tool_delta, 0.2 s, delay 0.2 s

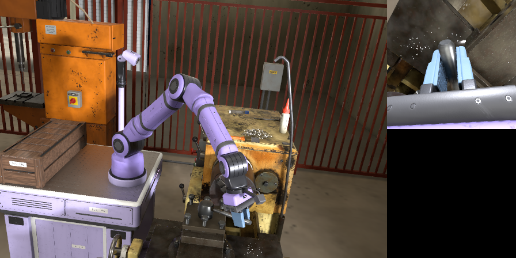R 209 650 907, 23 94 -24, -70 -1 -72, 17. Camera 1810, 3 35 93, 100 -8 0

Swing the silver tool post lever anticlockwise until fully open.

R493450497513501465494
